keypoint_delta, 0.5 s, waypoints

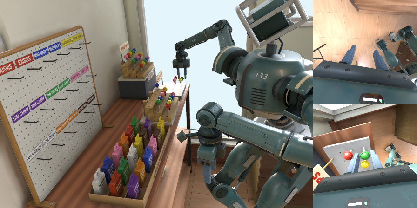R 122 605 1622, 1 100 0, 97 -1 -23, 33. L 121 562 625, 0 100 0, 42 0 91, 53. Base. Camera 686, -4 44 90, 100 9 0

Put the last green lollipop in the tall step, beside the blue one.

R500507500511500499489501503 L501500500498500500498500500 B500500500
